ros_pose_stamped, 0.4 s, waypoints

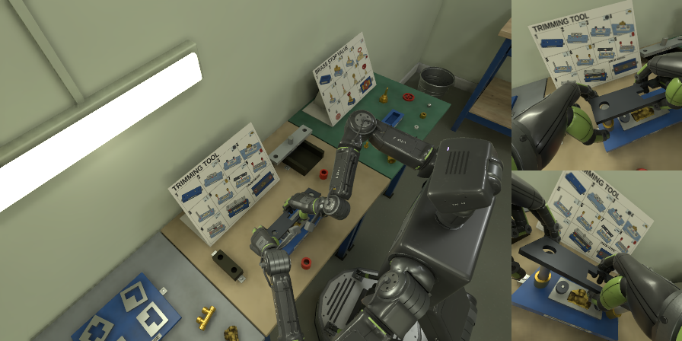R 432 81 119, 19 8 -98, 97 -17 17, 22, tips 17 29 122, 23 69 124, 6 62 122, -10 43 56, -22 42 51. L 444 204 127, -2 -44 -90, -99 13 -4, 63, tips 14 -8 125, 24 -87 126, 6 -85 126, -10 -40 64, -22 -40 57. Base. Camera 167 585 1143, 39 -47 -79, -82 -58 -6
right_pose: {position: {x: 0.4321, y: 0.0806, z: 0.1188}, orientation: {x: 0.757, y: 0.645, z: 0.099, w: 0.029}}
right_gripper: {position: 0.0217}
right_thumb: {thumb_x: 0.0169, thumb_y: 0.0286, thumb_z: 0.1225}
right_index: {index_x: 0.0234, index_y: 0.0688, index_z: 0.1239}
right_middle: {middle_x: 0.0059, middle_y: 0.0619, middle_z: 0.1223}
right_ring: {ring_x: -0.0103, ring_y: 0.0431, ring_z: 0.0561}
right_little: {little_x: -0.0219, little_y: 0.0416, little_z: 0.0508}
left_pose: {position: {x: 0.4441, y: 0.2044, z: 0.1273}, orientation: {x: 0.640, y: -0.734, z: 0.163, w: 0.159}}
left_gripper: {position: 0.0629}
left_thumb: {thumb_x: 0.0138, thumb_y: -0.0081, thumb_z: 0.1246}
left_index: {index_x: 0.0244, index_y: -0.0868, index_z: 0.1257}
left_middle: {middle_x: 0.0062, middle_y: -0.0853, middle_z: 0.1256}
left_ring: {ring_x: -0.0099, ring_y: -0.0397, ring_z: 0.0642}
left_little: {little_x: -0.0216, little_y: -0.0397, little_z: 0.0565}
base: {forward: 0.0000, left: 0.0000, turn_left: 0.000}

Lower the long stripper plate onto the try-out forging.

right_pose: {position: {x: 0.4351, y: 0.0799, z: 0.1213}, orientation: {x: 0.761, y: 0.635, z: 0.119, w: 0.065}}
right_gripper: {position: 0.0081}
right_thumb: {thumb_x: 0.0181, thumb_y: 0.0370, thumb_z: 0.1208}
right_index: {index_x: 0.0225, index_y: 0.0605, index_z: 0.1228}
right_middle: {middle_x: 0.0059, middle_y: 0.0607, middle_z: 0.1224}
right_ring: {ring_x: -0.0106, ring_y: 0.0430, ring_z: 0.0561}
right_little: {little_x: -0.0215, little_y: 0.0416, little_z: 0.0508}
left_pose: {position: {x: 0.4457, y: 0.2127, z: 0.1201}, orientation: {x: 0.641, y: -0.733, z: 0.160, w: 0.159}}
left_gripper: {position: 0.0711}
left_thumb: {thumb_x: 0.0164, thumb_y: -0.0040, thumb_z: 0.1236}
left_index: {index_x: 0.0233, index_y: -0.0905, index_z: 0.1249}
left_middle: {middle_x: 0.0059, middle_y: -0.0897, middle_z: 0.1247}
left_ring: {ring_x: -0.0099, ring_y: -0.0398, ring_z: 0.0654}
left_little: {little_x: -0.0214, little_y: -0.0396, little_z: 0.0584}
base: {forward: 0.0002, left: 0.0001, turn_left: 0.000}
